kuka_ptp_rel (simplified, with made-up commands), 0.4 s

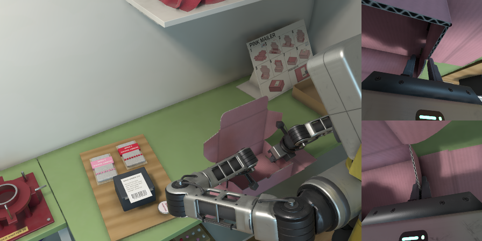R joints 71 44 -98 113 -137 69 79, 454 -156 20, 43 1 -90, 1 -100 0, 3. L joints 72 31 -96 110 -141 78 -93, 466 84 42, 50 0 -87, -1 100 0, 31. Torso joints 407. Base. Camera -254 689 1060, 67 -40 -63, -52 -85 -2

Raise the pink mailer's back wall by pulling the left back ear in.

R: PTP_REL {A1 0.00, A2 0.02, A3 0.00, A4 -0.03, A5 0.03, A6 -0.05, A7 -0.04}
R: GRIP(0.2)
L: PTP_REL {A1 5.64, A2 -4.80, A3 6.83, A4 0.79, A5 12.70, A6 19.00, A7 12.13}
